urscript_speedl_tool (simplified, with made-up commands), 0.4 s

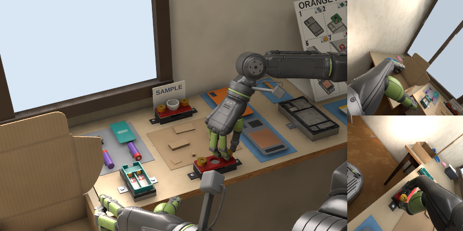R 100 856 1111, 2 100 0, -73 2 -69, 17, tips 14 30 124, 24 61 126, 6 63 125, -9 40 61, -21 40 55. L -80 610 666, -12 38 92, 99 9 9, 96, tips 15 12 123, 21 -106 124, 4 -106 125, -13 -107 122, -28 -104 102. Base. Camera 900, -2 56 83, 100 4 0

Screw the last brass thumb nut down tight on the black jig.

right: speedl(in_tool([0.000, 0.001, 0.002, -0.01, 0.01, 1.61]), a=5)
right: rq_move(249)
right: set_thumb([0.002, -0.003, 0.000])
right: set_index([0.000, 0.000, 0.000])
right: set_middle([0.001, -0.003, -0.001])
right: set_ring([-0.001, 0.001, -0.007])
right: set_little([-0.001, 0.002, -0.007])
left: speedl(in_tool([-0.001, -0.001, -0.001, 0.00, 0.00, 0.00]), a=5)
left: rq_move(0)
left: set_thumb([0.000, 0.000, 0.000])
left: set_index([0.000, 0.000, 0.000])
left: set_middle([0.000, 0.000, 0.000])
left: set_ring([0.000, 0.000, 0.000])
left: set_little([0.000, 0.000, 0.000])
set_base([0.000, 0.000, 0.000])
